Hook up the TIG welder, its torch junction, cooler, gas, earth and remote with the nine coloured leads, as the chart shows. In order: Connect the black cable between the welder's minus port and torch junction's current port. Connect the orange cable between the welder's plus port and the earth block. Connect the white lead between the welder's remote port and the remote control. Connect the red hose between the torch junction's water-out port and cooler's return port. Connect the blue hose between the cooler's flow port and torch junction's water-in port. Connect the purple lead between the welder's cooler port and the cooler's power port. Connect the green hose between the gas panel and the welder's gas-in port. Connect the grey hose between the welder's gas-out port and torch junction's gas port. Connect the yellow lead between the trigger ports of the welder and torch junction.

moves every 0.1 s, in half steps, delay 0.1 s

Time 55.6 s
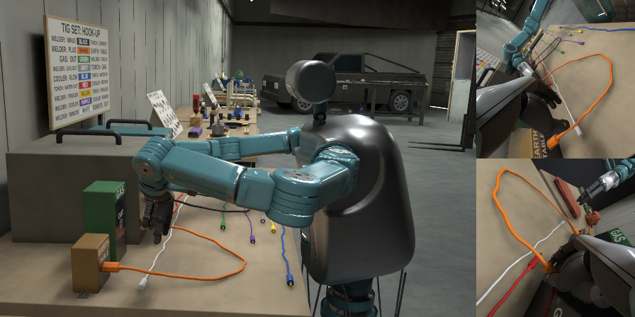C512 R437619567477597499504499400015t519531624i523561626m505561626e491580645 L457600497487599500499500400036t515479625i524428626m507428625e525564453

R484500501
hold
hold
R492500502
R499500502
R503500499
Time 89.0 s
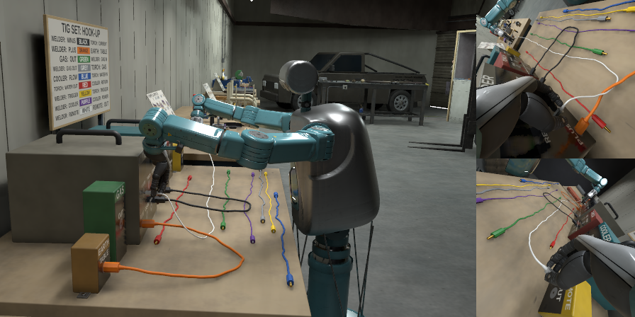C512 R453604788494600501495500400008t516533624i524556626m506557625e517568789 L441599575481597482488479403021t515472625i524436625m506435626e511562559

hold
Lt500494500i500505500m500506500
Li500505500m500505500
Lt500498499i500502499m500501499
Lt501489496i499505498m500504497
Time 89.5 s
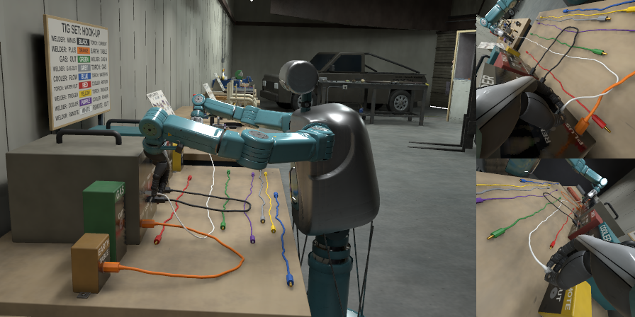C512 R453604788494600501495500400008t516533624i524556626m506557625e517568789 L441599575481597482488479403010t515467625i524441626m506441626e511562559

Lt502481493i498508497m500508496
Lt502478491i498510496m499510495
L500498500i498511496m499511495
L499496502t502479492i498512496m499512495
L497496501
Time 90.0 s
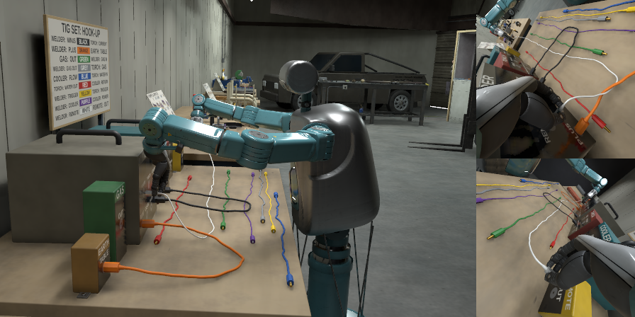C512 R453604788494600501495500400008t516533624i524556626m506557625e517568789 L441599575481597482488479403007t516463623i524442625m506441625e511562559

L494498498t502478491m499512494
L489498498
L487498498i497512495m499513494
L485498497
L483498496
